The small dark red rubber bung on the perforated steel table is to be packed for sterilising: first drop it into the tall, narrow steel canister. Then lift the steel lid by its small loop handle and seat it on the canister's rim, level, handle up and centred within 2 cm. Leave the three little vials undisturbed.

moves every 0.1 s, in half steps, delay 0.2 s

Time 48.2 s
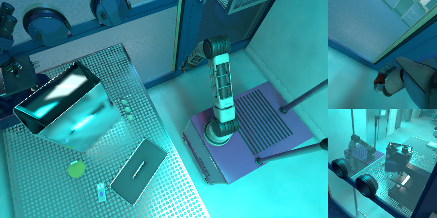C568 R542824476503599485475515596021t513523604i518556606m504556605r490549602l477551592e570680409

R475398470507488504500
R475400470507488504500
R473402470506488502500
R471398469506488502500
R472400467505488504500
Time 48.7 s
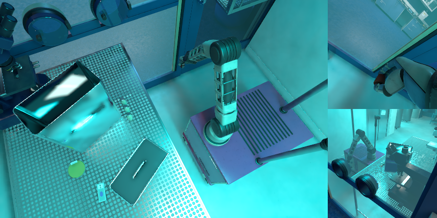C568 R536800469501600491465509593021t513523604i518556606m504556605r490549602l477551592e572668391

R474404468505490504500
R469402469505488504500
R468400466505488504500
R470402467505488504500
R468404466507488504500
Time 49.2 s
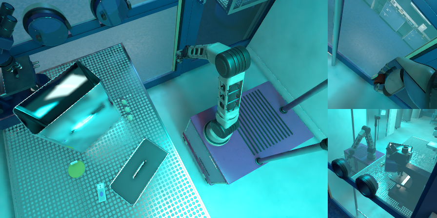C568 R527773461499600496455503589021t513523604i518556606m504556605r490549602l477551592e574657368

R468402466507488504500
R468404466506488502500
R466404466506488502500
R467404464505488504500
R470410467507488504500t504524491i499483494m500492498
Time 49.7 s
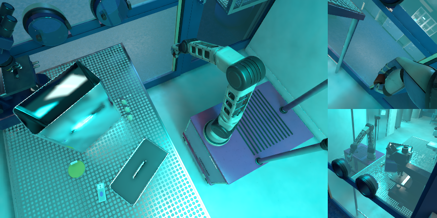C568 R517745451497600503444496583021t513523604i518556606m504556605r490549602l477551592e585652348

R473422472507488504500
R479438478505490504500
R489464487
hold
R501498498500498500500
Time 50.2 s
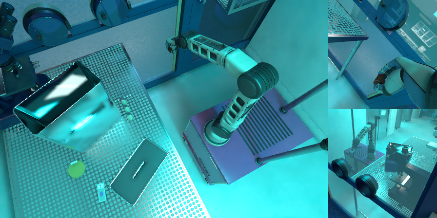C568 R509725445493599508437490577021t514523604i518556606m503556606r490549602l477551592e591651342

hold
hold
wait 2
R504498501t502524491
hold
hold
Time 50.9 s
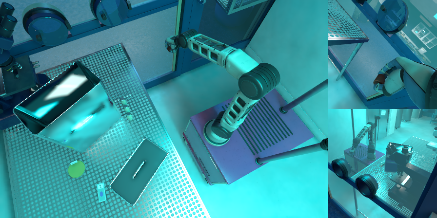C568 R509724444493599508436490576021t514523604i518556606m503556606r490549602l477551592e592651342

hold
R492472485501496502500
R478444469501492504500
R468422458503490505500
R463416454503486505500
R462408450504484507500
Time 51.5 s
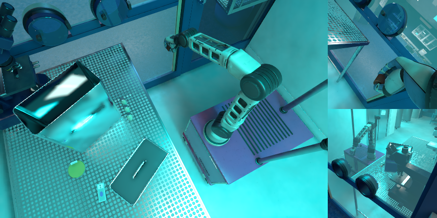C568 R506718441491599508434488574021t514523604i518556606m503556606r490549602l477551592e594651340

R462410450504482509500
R462410450504480509500
R458410449504480509500
R458412449504480509500
R457412446504478509500
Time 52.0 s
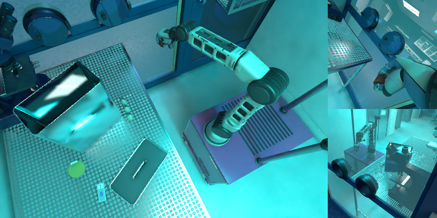C568 R495695428484598510424481562021t514523604i518556606m503556606r490549602l477551592e600651336

R454416441504478509500t501523492
R454422441503478511500
R450424440503476511500
R447426437503476511500
R444432434505478512500
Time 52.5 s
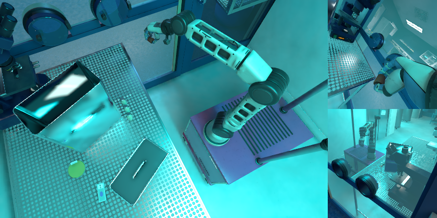C568 R480670412472596509415471544021t513522604i518556606m503556606r490549602l477551592e599651337

R444434432505478512500
R443440430504478509500
R439446429504478509500
R437454428504478509500
R434458423503478511500
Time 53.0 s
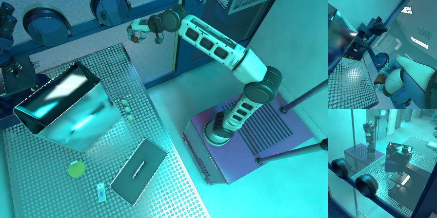C568 R464653393462592505410462524021t512522604i518556606m503556606r490549602l477551592e592651339

R433462421503480511500
R432464423504482509500
R432466423504482509500
R431468420502484507500
R431470420502486507500
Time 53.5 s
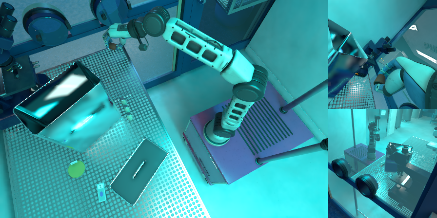C568 R446643375455589501411455507021t512522604i518556606m503556606r490549602l477551592e582651340

R431474420502488507500
R429482420t503524492m500491497
R429490420
R430502418
R436516424
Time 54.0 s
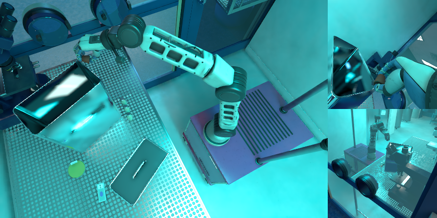C568 R424636351450587498413450495021t512522604i518556606m503556606r490549602l477551592e560656339

R454534443
R470548465
R488546482
R498538493
R502520499
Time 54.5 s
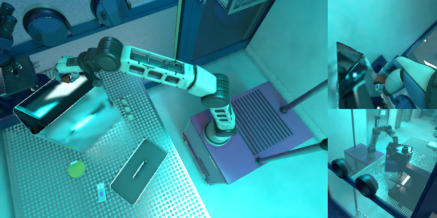C568 R411644336450587498413450496021t513522604i518556606m503556606r490549602l477551592e552659335

hold
hold
R504496499
hold
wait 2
R504496499
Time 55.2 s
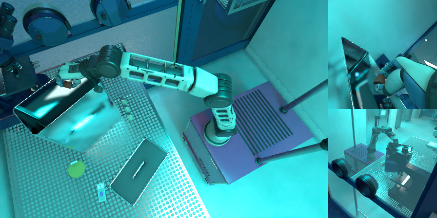C568 R410649335450587498414450496021t513522604i518556606m503556606r490549602l477551592e554658335

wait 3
Rt501513497i499491498m500496499
Rt500499500i500499500m500499500
Rt500499500i500502500m500502500r500502500l500502500
Rt500498500i500503500m500503500r500503500l500503500
Rt500498500i500504500m500504500r500505500l500505500
Rt500493500i500507500m500507500r500512500l500510500
Rt500491499i500509499m500509499r500515500l500513500
Rt500494499i500507499m500507499l500513500
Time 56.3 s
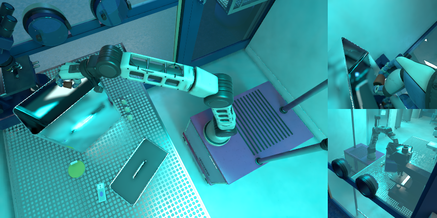C568 R410649335450587498414450496031t512517605i518561606m503561606r490555602l477557592e554658335

Rt500497500
hold
Rr500501500
hold
hold
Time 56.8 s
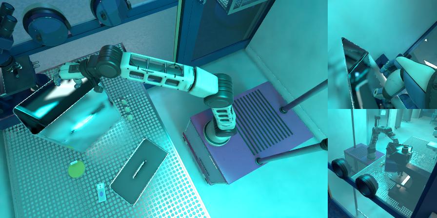C568 R410649335450587498414450496044t512511604i518568605m503568605r490567602l477569592e554658335

hold
R507472496t500504499i500498500m500499500r500499500l500498500
R513448489t501512499i499494500m500497500
R531442469t500505499i500498500m500499500
R550446448t500498500m500499500
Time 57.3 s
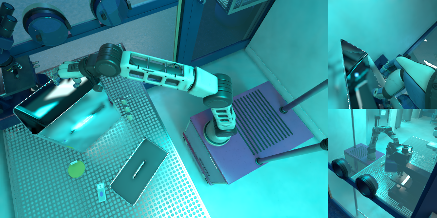C568 R411646335450587498414450496042t512513604i518567605m503567605r490567602l477569592e554658335

R567464432499502502500
R574486423499504502500
R576494422499506502500
R577496420499508502500
R575498419498510501500
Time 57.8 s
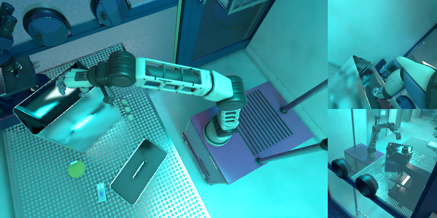C568 R425637318449586498414449497040t512513604i518565605m503566605r490567602l477568592e564655330

R575500417498510501500
R574506421499512502500
R574516423499512502500
R573532425497512503500
R569546432497512503500
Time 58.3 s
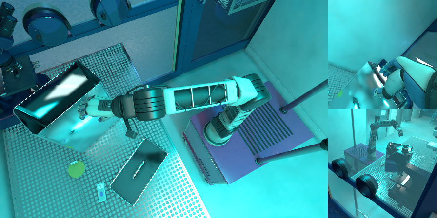C568 R447639294447585503416447507040t512513604i518565605m503566605r490567602l477568592e584651331

R563560439499512504500
R554572447499512502500
R547584457498514501500
R543590464497514503500
R540596468497512503500
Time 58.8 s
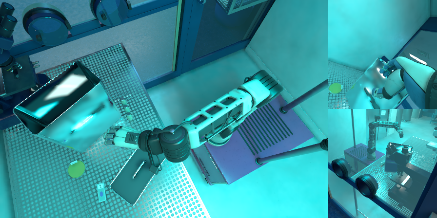C568 R462657278445583508419444518040t512513604i518565605m503566605r490567602l477568592e593651334

R540596468498512501500
R538596467499512502500
R538596469499512502500
R537596471498512501500
R538594469498512501500
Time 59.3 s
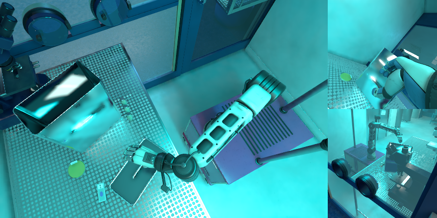C568 R473683269443581513423442528040t512513604i518565605m503566605r490567602l477568592e594651333

R535596470499510502500
R528598473499508502500
R516600480499506502500
R499598487500504500500
R485584496500502500500
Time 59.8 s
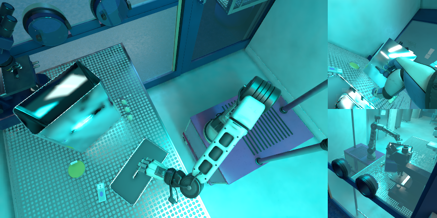C568 R480708262443580516427441535040t512513604i518565605m503566605r490567602l477568592e589651327

R479566502
R478548506
R482532505
R490518506
hold
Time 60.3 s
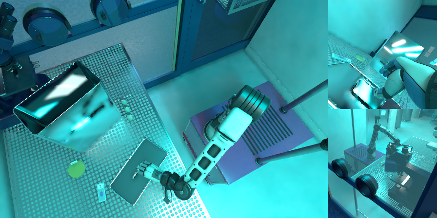C568 R475727262443580517428441536040t512513604i518565605m503566605r490567602l477568592e579653319

R502496501
hold
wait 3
R500498500
hold
hold
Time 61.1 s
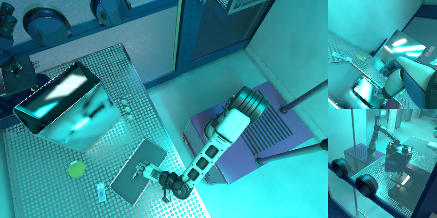C568 R474729262443580517428441536040t512513604i518565605m503566605r490567602l477568592e578653318

hold
R492514506500502500500t500505500i500495500m500495500r500495500l500496500
R482532512
R478536511r500495500l500496500
R481530509t500504500i500496500m500496500r500495500l500496500
R483524508
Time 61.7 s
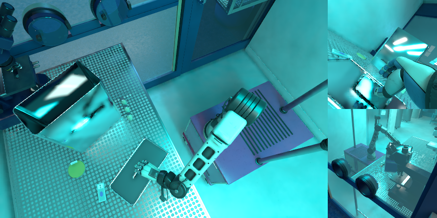C568 R472733264443580518428441536032t513517604i518561605m503562605r490562603l477564592e575654316

R488518505t500501500i499500500m501500500l500497500
R493508502t501509498i499496499m500498499
R499500502t500502500i500499500m500499500
Rt501511498i500494499m500496499
Rt501518495i500490498m500494499
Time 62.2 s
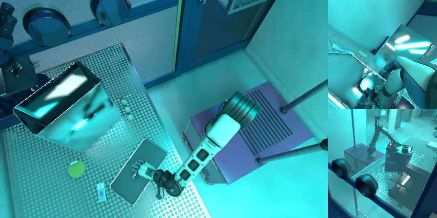C568 R468739265443580517428441536021t513524603i517557604m503558604r490558602l477560592e571655313

Rt499500501i500499501m500497501r500495500l500496500
Rt499497502i500499501m500497501r500494500l500495500
Rt499490503i500500502m500497501r500494500l500495500
Rt500494501i500496500m500495500r500494500l500494500
Ri500495500m500495500r500494500l500494500
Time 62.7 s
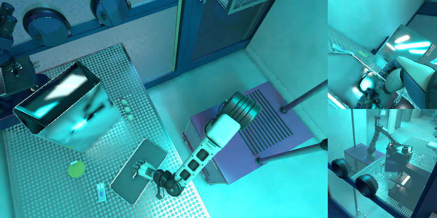C568 R468739265443580517428441536013t513528604i517553605m503554605r490554603l476556592e571655314

Ri500495500m500495500r500494500l501494500
Ri500495500m500495500r500494499l501494500
Ri500495500m500495500r500494499l500494500
Ri500495500m500495500l500495500
Rt500507499i500497499m500499499r500498500
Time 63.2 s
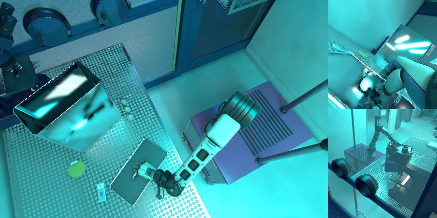C568 R468738265443580517428441536010t513523604i517545605m503546605r490544602l477547592e571655314

Rt502520494i499490495m500496497r500497500l500496500
Rt504531486i499483490m501494495
Rt505533481i499481488m501492495
Rt505528483i499484490
R502494501t505526484i499481490m500494498r500498500l501498500
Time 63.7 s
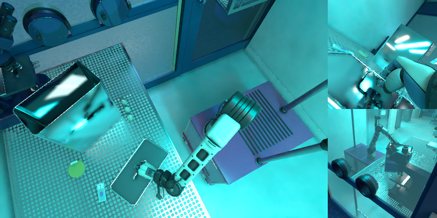C568 R468739265443580517428441536000t513535601i517541604m504540602r489540602l476542592e571655314

R502484501l501497499
R502472501t505526485i498480490m500493498
R504460501t505527484i498479489
R504452501t505527483i497478488m501494497
R502454501t505528482i497476487m501494497
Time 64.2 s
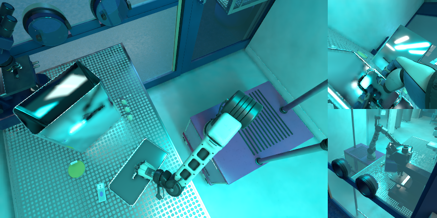C568 R468734265443580517428441537000t513537601i518542605m504537602r489538602l477539592e573655315

R502462501m501494497
R502474501t505529482
Ri496476486
Rt505530481m501495497
Ri496476486m501494497
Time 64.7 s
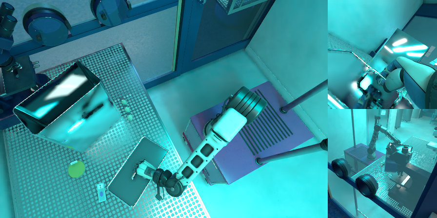C568 R468727265443580517428441537000t513537601i518541605m504535602r489538602l477540592e576654318

R504492501l501500500
R504472501
R502446501t506531480
R499420502
R496404507500502500500
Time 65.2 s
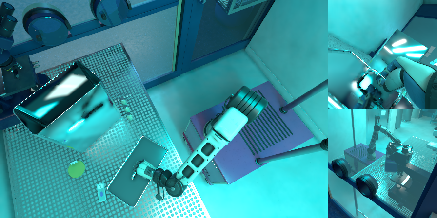C568 R468724265443580518428441536000t513537602i518541605m504534603r489538602l477541592e577653318

R490394512i496475485
R485390517499502502500l501498499
R479392523501504502500
R473394528
R469394529501504502500l501500500
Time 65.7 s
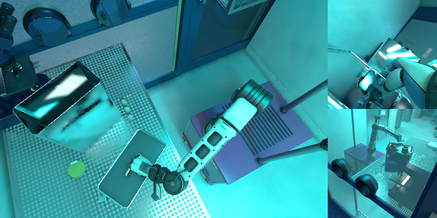C568 R464697268443580519429441538000t513537602i518541605m504534603r489538602l477540592e583652324

R469394531501506502500
R466398532
R466398532501504502500
R464400533501506502500
R458402540501506502500
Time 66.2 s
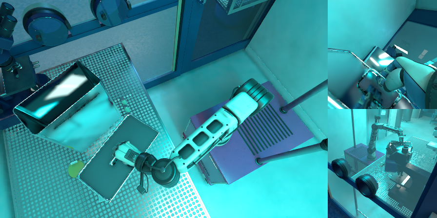C568 R454667277443579522432439540000t513537602i518541605m504534603r489538602l477541592e581652325

R452412545501504502500
R446418551501504502500
R441428556501504502500t507531480
R436438559501504502500
R430450564501506502500t507531479
